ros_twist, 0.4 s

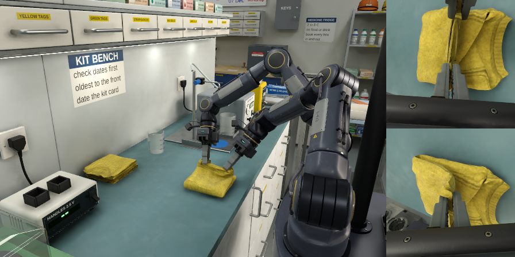R 488 -98 70, -19 53 -83, 3 -84 -54, 7. L 395 -96 70, 45 50 -74, 2 -84 -55, 3. Base. Camera 58 833 567, 44 -84 -33, -89 -46 1

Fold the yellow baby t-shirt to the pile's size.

right_twist: {linear: {x: -0.001, y: -0.013, z: -0.012}, angular: {x: 0.04, y: 0.00, z: 0.00}}
right_gripper: {position: 0.008}
left_twist: {linear: {x: 0.002, y: -0.015, z: -0.011}, angular: {x: 0.04, y: 0.00, z: 0.00}}
left_gripper: {position: 0.001}
cmd_vel: {linear: {x: 0.000, y: 0.000}, angular: {z: 0.000}}
